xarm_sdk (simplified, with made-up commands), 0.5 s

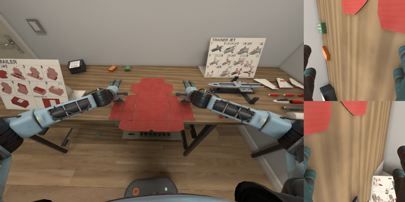R 603 -260 888, 83 -7 -56, 55 -5 83, 112, tips 19 -67 131, 19 66 131, -19 66 131, -19 -67 131. L 641 182 888, 83 -7 -56, -56 5 -83, 112, tips 19 67 131, 19 -66 131, -19 -66 131, -19 67 130. Base. Head -4 48. Camera 131 -5 1341, 67 -4 -74, -7 -100 0
right.set_servo_cartesian([603.4, -260.3, 887.7, 123.8, -0.2, 85.2])
right.set_gripper_position(850)
right.move_thumb(18.5, -66.6, 131.0)
right.move_index(18.6, 65.9, 131.1)
right.move_middle(-18.6, 65.9, 131.1)
right.move_ring(-18.6, -66.7, 130.6)
left.set_servo_cartesian([640.7, 182.0, 888.1, -123.9, -0.1, -94.9])
left.set_gripper_position(850)
left.move_thumb(18.6, 67.2, 130.9)
left.move_index(18.6, -66.1, 131.0)
left.move_middle(-18.6, -66.1, 131.0)
left.move_ring(-18.6, 67.3, 130.5)
base.move(0.0, 0.0, 0.0)
head.move(-3.8, 48.1)

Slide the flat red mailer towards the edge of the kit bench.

right.set_servo_cartesian([570.0, -257.9, 902.5, 123.9, -0.2, 84.8])
right.move_thumb(18.5, -73.8, 127.7)
right.move_index(18.6, 65.7, 131.2)
right.move_middle(-18.6, 65.7, 131.2)
right.move_ring(-18.6, -73.5, 127.8)
left.set_servo_cartesian([610.9, 183.8, 902.4, -124.0, -0.2, -95.4])
left.move_thumb(18.5, 72.3, 128.5)
left.move_ring(-18.6, 73.1, 128.2)
base.move(-0.2, -0.1, 0.0)
